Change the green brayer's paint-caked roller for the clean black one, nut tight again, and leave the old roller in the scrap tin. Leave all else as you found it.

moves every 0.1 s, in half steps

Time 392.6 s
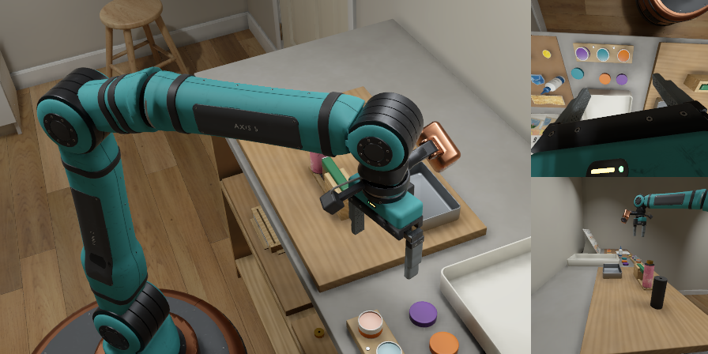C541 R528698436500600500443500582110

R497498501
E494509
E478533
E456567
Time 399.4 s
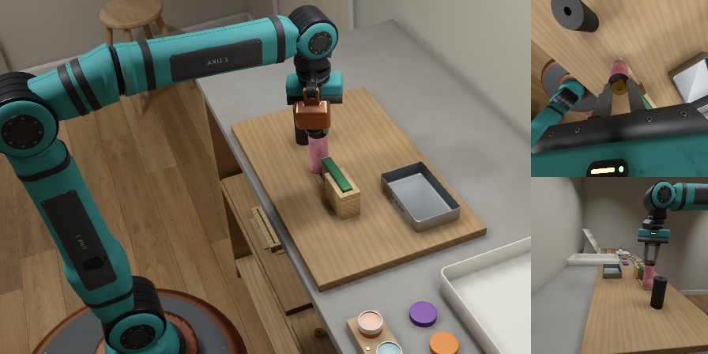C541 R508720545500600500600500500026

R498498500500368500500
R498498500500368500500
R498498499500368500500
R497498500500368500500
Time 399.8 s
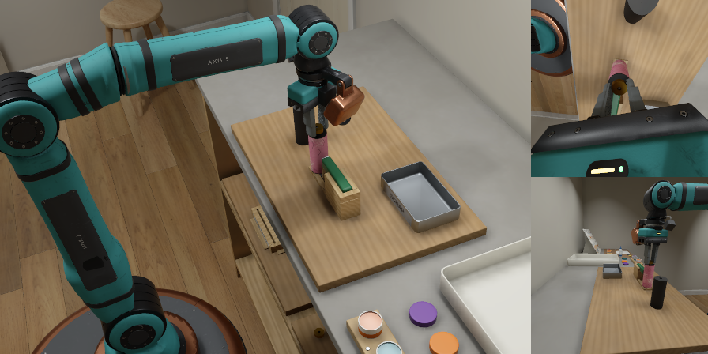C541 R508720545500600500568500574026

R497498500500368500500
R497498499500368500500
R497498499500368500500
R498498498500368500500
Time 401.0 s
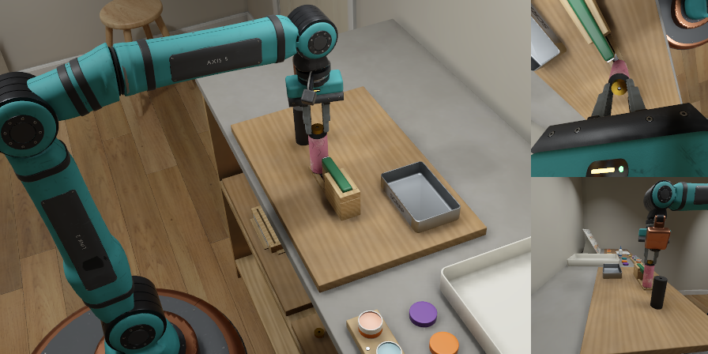C541 R508720545500600500401500483026

R498498498500368500500
R498498499500368500500
R498498499499368502500
R499498499499374501500
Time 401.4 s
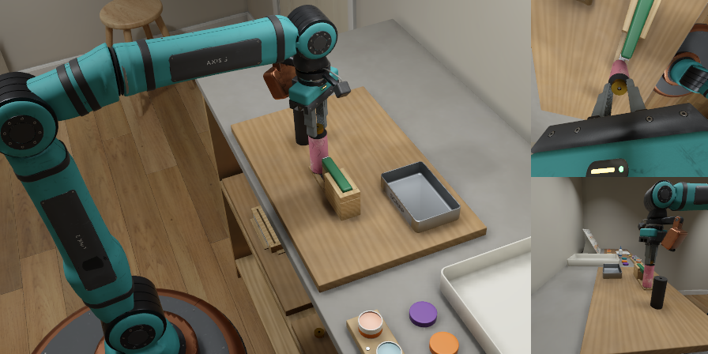C541 R508720545500600500446500416026

R499498498500402500500
R497498499500434500510
R498498500500468500509
hold
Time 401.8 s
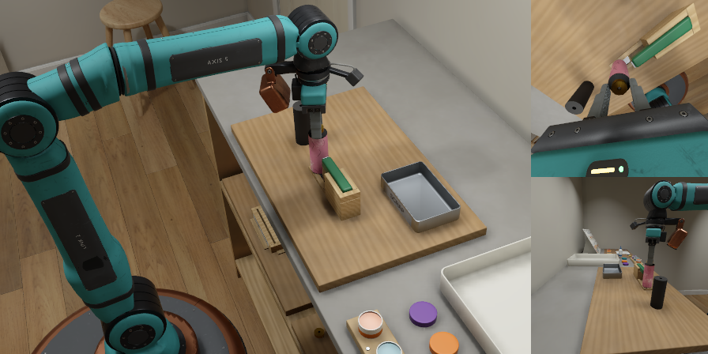C541 R508720545500600500492500400035

R500498500500498500500
R498498498500508498500
R498498498500546498500
R498496498500590500500
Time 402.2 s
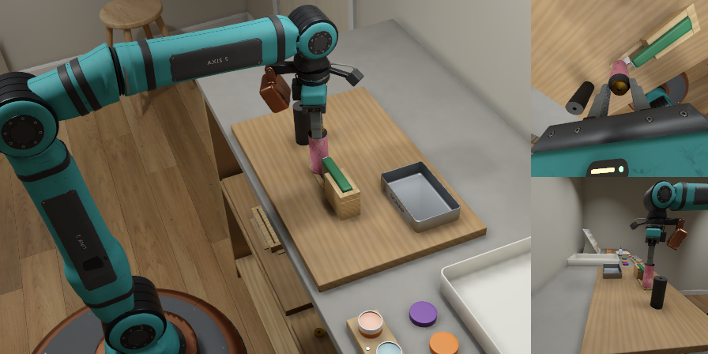C541 R508720545500600500485500401035

R498496500500622500500
R498498501500632500500
R497498499500634500500
R499498499500634500500
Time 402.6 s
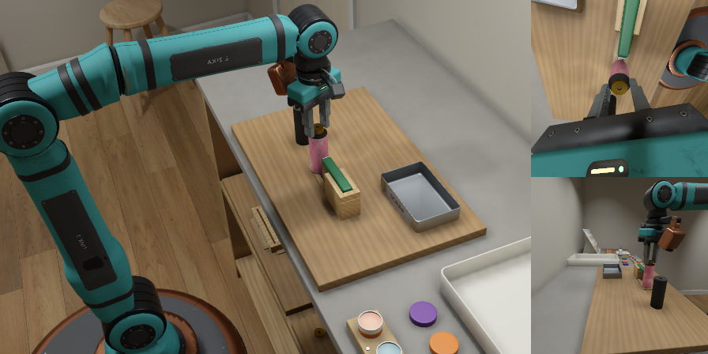C541 R508720545500600500419500441035

R498498499501634498500
R498498499501632498500
R496498499500632498500
R498498500500632500500
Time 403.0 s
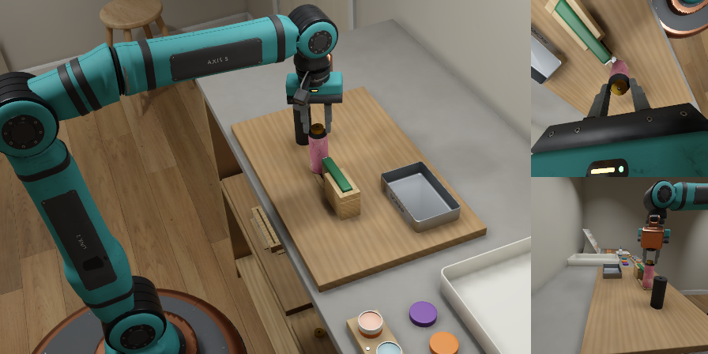C541 R508720545500600500402500521035

R498498500500634500500
R497498499500634500500
R497498500502632499500
R499498499501632499500
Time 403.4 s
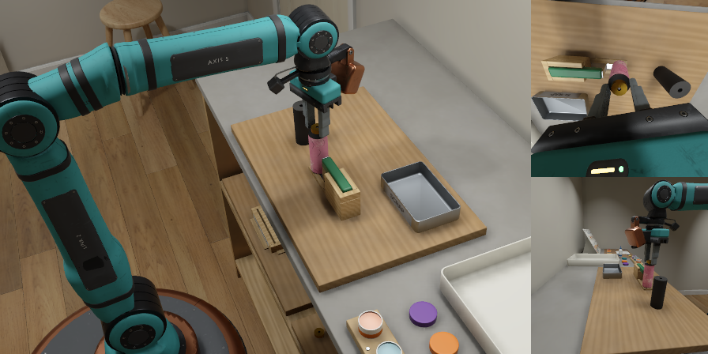C541 R508720545500600500450500587035

R498498499501632498500
R498498499498634499500
R498498500498634500500
R498498500500634500500
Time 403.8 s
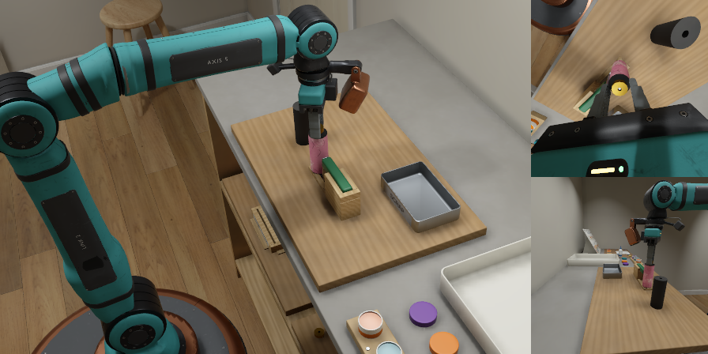C541 R508720545500600500531500595035

R498498501500632500500
R497496499500632500500
R499496499500632500500
R498498499500632500500
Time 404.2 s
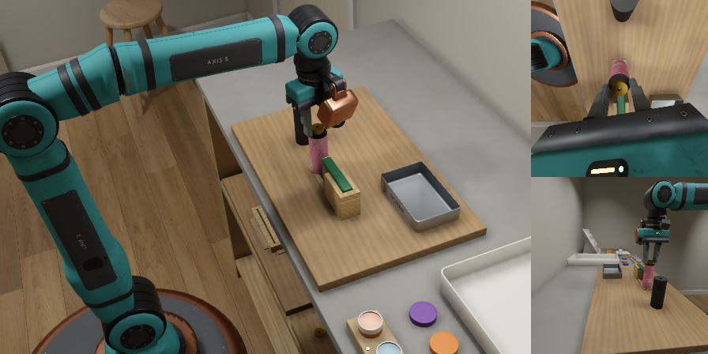C541 R508720545500600500591500541035

R498498499500634500500
R498498500500634500500
R498498500500634500500
R498498500500624500500
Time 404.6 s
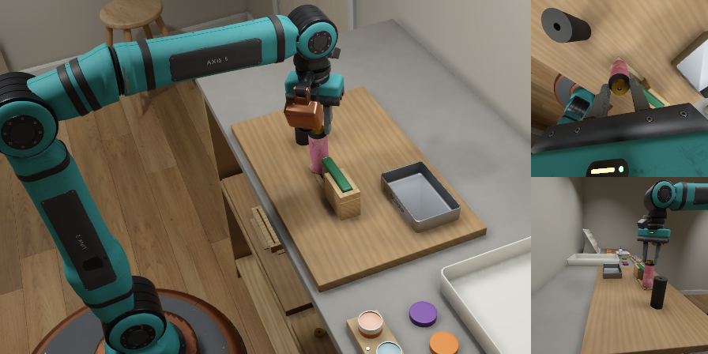C541 R508720545500600500591500459035

R498498501500586500500
R499498498500542500500
R499498499
R499498499500500500465
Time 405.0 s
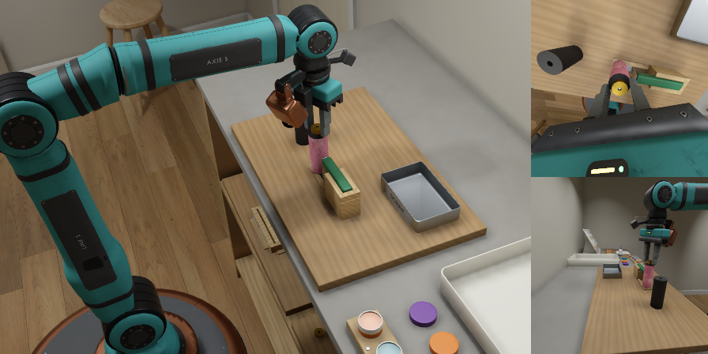C541 R508720545500600500569500428035

hold
hold
hold
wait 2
R497498500500456500500
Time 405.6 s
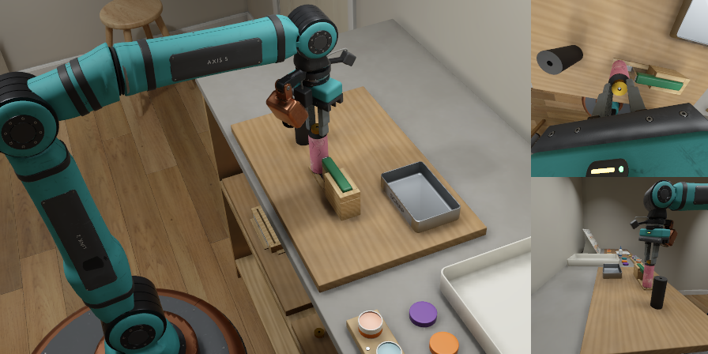C541 R508720545500600500570500428026

R497498500500410500500
R497498500500376500500
R497498499500370500500
R497498499500370500500
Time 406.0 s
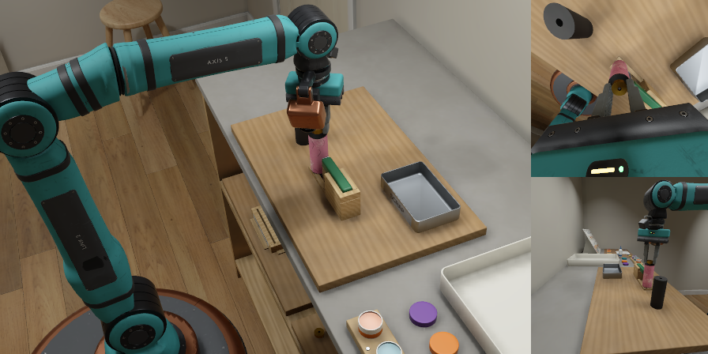C541 R508720545500600500599500485026

R498498500500370500500
R498498500500370500500
R498498499500370500500
R498498499500370500500
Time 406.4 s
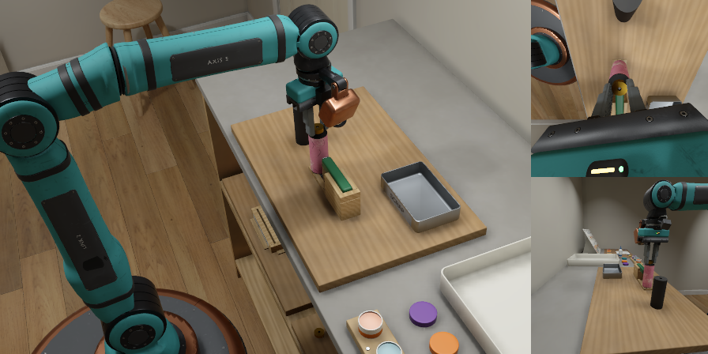C541 R508720545500600500579500562026

R497498500500370500500
R497498500500370500500
R497498499500370500500
R498498499500370500500
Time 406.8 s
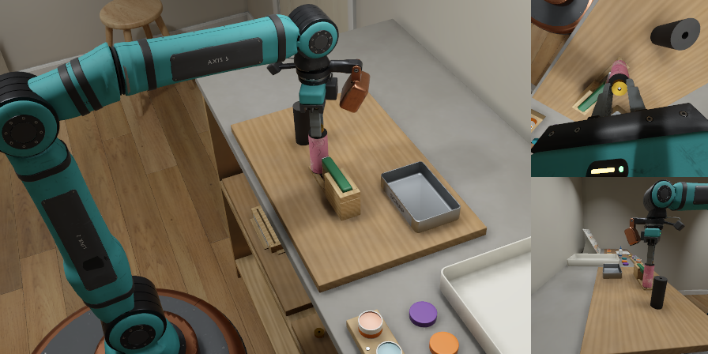C541 R508720545500600500509500600026

R498498498500370500500
R498498500500370500500
R498498499500370500500
R498498499500370500500
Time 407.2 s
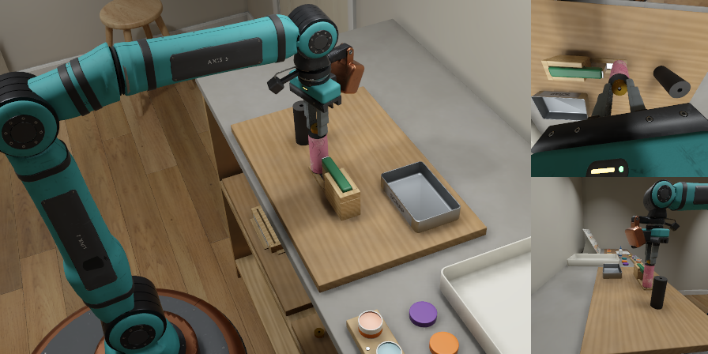C541 R508720545500600500433500574026

R499498499500370500500
R499498498500370500500
R497498499500370500500
R498498500500370500500
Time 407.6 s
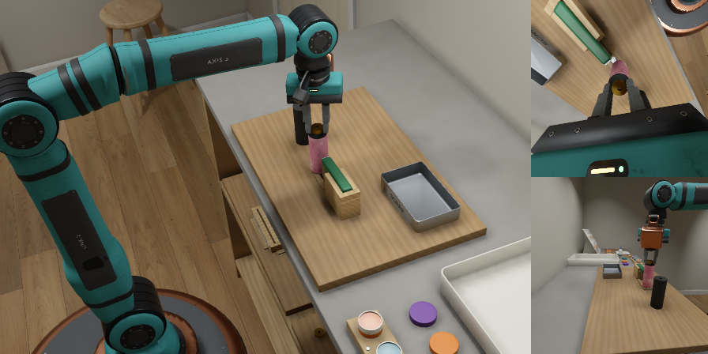C541 R508720545500600500400500502026

R498498500500370500500
R498498500500370500500
R498498499500370500500
R498498499500370500500
